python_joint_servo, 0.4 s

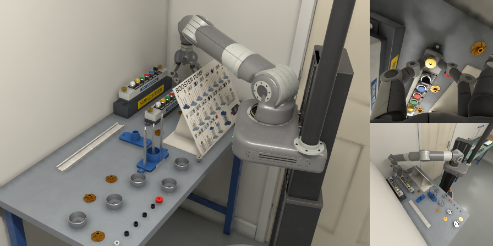R joints 37 78 -52 54 34 81 75, 455 -616 936, 2 0 -100, -100 -3 -2, 28, tips 0 -27 176, 30 123 158, 0 25 178, -30 122 159. Torso joints 893. Base. Camera 137 1292 1903, 13 -84 -53, -98 -19 6
arm.servo_j([0.639, 1.362, -0.907, 0.936, 0.585, 1.416, 1.315])
arm.gripper.move(0.028)
arm.move_thumb(0.000, -0.027, 0.176)
arm.move_index(0.030, 0.123, 0.158)
arm.move_middle(0.000, 0.025, 0.178)
arm.move_ring(-0.030, 0.122, 0.159)
torso.move(0.893)
base.move(0.000, 0.000, 0.000)

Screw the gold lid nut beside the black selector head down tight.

arm.servo_j([0.675, 1.339, -0.823, 0.917, 0.504, 1.393, 0.955])
arm.gripper.move(0.030)
arm.move_thumb(0.000, -0.028, 0.176)
arm.move_index(0.030, 0.125, 0.157)
arm.move_middle(0.000, 0.024, 0.178)
arm.move_ring(-0.030, 0.125, 0.156)
